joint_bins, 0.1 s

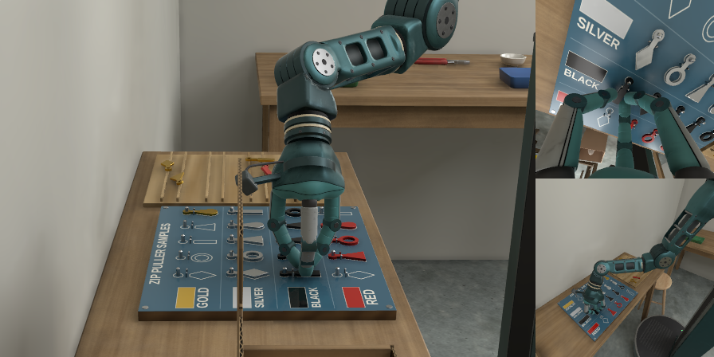R joints -45 20 68 31 -61 126, 368 359 835, 0 0 -100, 0 -100 0, 9, tips 0 -22 153, 7 4 152, -7 4 152. Torso joints 787. Base. Camera 461 1393 1302, -4 -94 -33, -100 4 2

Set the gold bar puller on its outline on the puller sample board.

131 123 142 127 119 130 11 128 128 128 128 128 128 128 128 128 128 128 128 128
